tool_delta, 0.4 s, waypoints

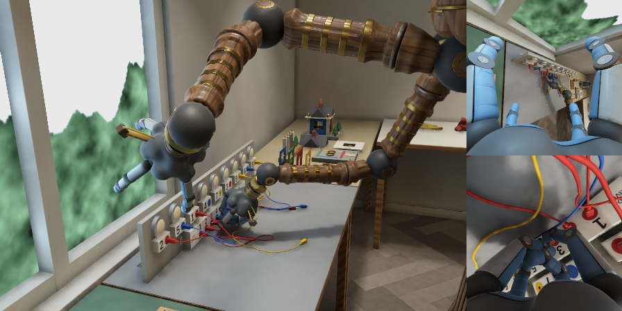R -62 717 1497, -59 77 24, -71 -64 29, 0, tips 0 18 152, 8 -1 173, 0 -24 109, -10 0 173. L -170 308 955, -33 51 79, -47 -82 33, 195, tips 0 110 179, 110 0 179, 0 -110 179, -110 0 179. Base. Camera 747, -1 29 96, 100 3 0

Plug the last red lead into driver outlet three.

R504511505500500500500t500504495i484502489m500498504r516501489 L500500500500500500500 B500500500
